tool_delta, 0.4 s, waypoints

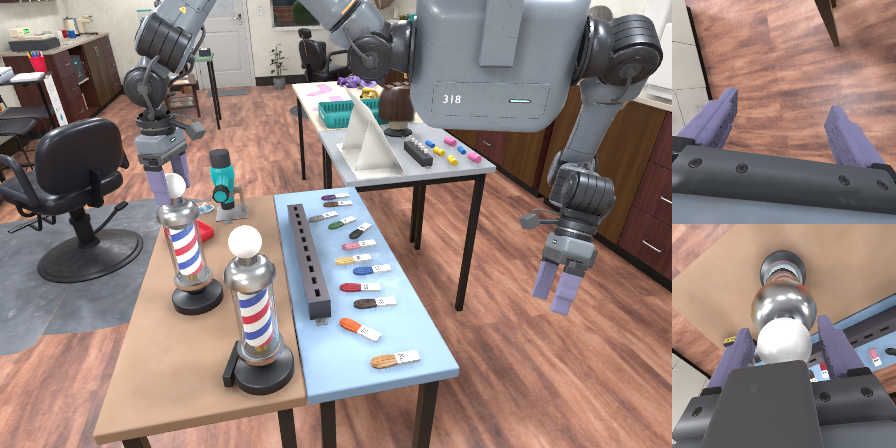R -341 354 769, 0 100 0, 18 0 98, 70. L 395 523 611, -28 88 -37, 14 42 89, 94. Camera 641, -1 50 87, 100 2 0

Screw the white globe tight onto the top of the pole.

R500500500500500467474 L500500500500500500500
